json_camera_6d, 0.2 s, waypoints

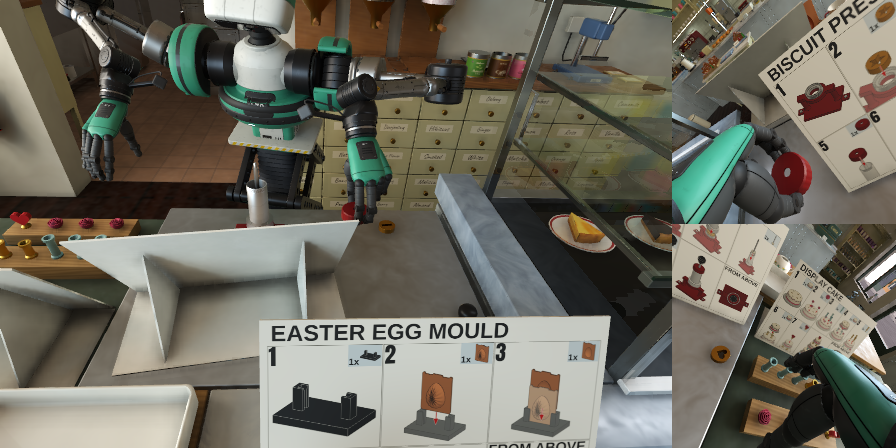R -495 -141 858, -5 80 60, -17 59 -79, 96, tips 15 -12 123, 21 106 124, 4 106 125, -13 107 122, -28 104 102. L 41 -30 733, -5 80 60, -26 -59 76, 48, tips 16 -16 124, 24 -79 125, 6 -78 125, -10 -42 56, -22 -42 51. Base. Camera 607, 5 -79 -60
{"right": {"position": [-0.495, -0.141, 0.858], "rotation": [0.984, 0.144, -0.106, -0.171, 0.589, -0.790], "gripper": 0.096, "thumb": [0.015, -0.012, 0.123], "index": [0.021, 0.106, 0.124], "middle": [0.004, 0.106, 0.125], "ring": [-0.013, 0.107, 0.122], "little": [-0.028, 0.104, 0.102]}, "left": {"position": [0.041, -0.030, 0.733], "rotation": [-0.965, 0.116, -0.235, -0.257, -0.592, 0.764], "gripper": 0.048, "thumb": [0.016, -0.016, 0.124], "index": [0.024, -0.079, 0.125], "middle": [0.006, -0.078, 0.125], "ring": [-0.010, -0.042, 0.056], "little": [-0.022, -0.042, 0.051]}, "base": [0.000, 0.000, 0.000]}

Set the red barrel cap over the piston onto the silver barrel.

{"right": {"position": [-0.495, -0.141, 0.857], "rotation": [0.984, 0.143, -0.105, -0.170, 0.590, -0.789], "gripper": 0.096, "thumb": [0.015, -0.012, 0.123], "index": [0.021, 0.106, 0.124], "middle": [0.004, 0.106, 0.125], "ring": [-0.013, 0.107, 0.122], "little": [-0.028, 0.104, 0.102]}, "left": {"position": [-0.039, -0.095, 0.716], "rotation": [-0.760, 0.367, -0.536, -0.648, -0.487, 0.585], "gripper": 0.033, "thumb": [0.017, -0.040, 0.119], "index": [0.023, -0.065, 0.123], "middle": [0.005, -0.066, 0.122], "ring": [-0.009, -0.041, 0.057], "little": [-0.021, -0.042, 0.051]}, "base": [0.000, 0.000, 0.000]}
